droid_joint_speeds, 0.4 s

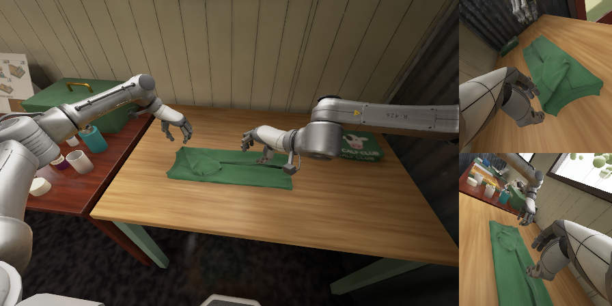R joints 76 58 -78 116 -131 31 -134, 564 -14 150, 22 27 -94, 58 74 35, 42, tips 14 22 134, 25 79 135, 7 81 136, -12 80 132. L joints 58 56 -53 78 110 -71 -62, 690 292 71, 0 0 -100, -5 100 0, 39, tips 14 -24 134, 25 -79 135, 6 -80 135, -11 -80 131. Torso joints 692. Base. Head 7 46. Camera 137 10 592, 69 8 -72, 12 -99 0

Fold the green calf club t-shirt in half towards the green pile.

[0.02, 0.01, -0.05, -0.03, 0.05, -0.15, -0.09, 0.61, 0.000, 0.000, 0.000, 0.001, -0.004, 0.000, 0.000, 0.000, 0.000, 0.000, 0.000, 0.000, 0.01, -0.05, 0.02, -0.09, 0.03, -0.10, -0.16, 0.61, 0.000, 0.000, 0.000, 0.000, 0.000, 0.000, 0.000, 0.004, 0.000, 0.000, 0.000, 0.000, 0.000, 0.000, 0.000, 0.000, 0.00, 0.00]
